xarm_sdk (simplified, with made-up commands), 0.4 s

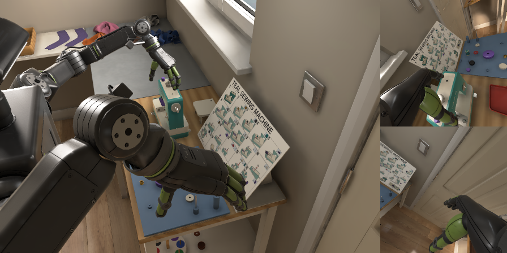R 360 -334 511, 0 0 -100, 100 0 0, 96, tips 15 -12 123, 21 106 124, 4 106 125, -13 107 122, -28 104 102. L 475 454 237, -7 -3 -100, -68 73 2, 96, tips 15 12 123, 24 -106 124, 6 -106 125, -10 -40 66, -22 -39 59. Base. Camera 261 -632 930, 22 73 -64, 96 -30 -1
right.set_servo_cartesian([360.1, -334.2, 510.8, -179.9, 0.0, 89.9])
right.set_gripper_position(850)
right.move_thumb(15.0, -11.9, 123.1)
right.move_index(21.1, 105.6, 124.2)
right.move_middle(4.0, 106.2, 125.3)
right.move_ring(-12.5, 106.7, 121.6)
right.move_little(-28.1, 104.3, 102.2)
left.set_servo_cartesian([475.2, 453.6, 237.0, 178.7, -4.0, -137.1])
left.set_gripper_position(850)
left.move_thumb(15.1, 11.8, 122.9)
left.move_index(23.7, -106.1, 124.2)
left.move_middle(6.2, -105.9, 124.9)
left.move_ring(-9.9, -40.0, 66.0)
left.move_little(-21.6, -39.1, 59.5)
base.move(0.0, 0.0, 0.0)

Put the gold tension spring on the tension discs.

right.set_servo_cartesian([360.5, -334.1, 510.7, -180.0, -0.1, 89.9])
left.set_servo_cartesian([439.5, 417.6, 232.3, 179.1, -3.6, -140.8])
left.set_gripper_position(570)
left.move_thumb(15.0, -10.8, 124.3)
left.move_index(23.5, -85.5, 125.5)
left.move_middle(6.4, -83.9, 124.9)
left.move_ring(-9.9, -40.0, 65.8)
left.move_little(-21.5, -39.2, 59.2)
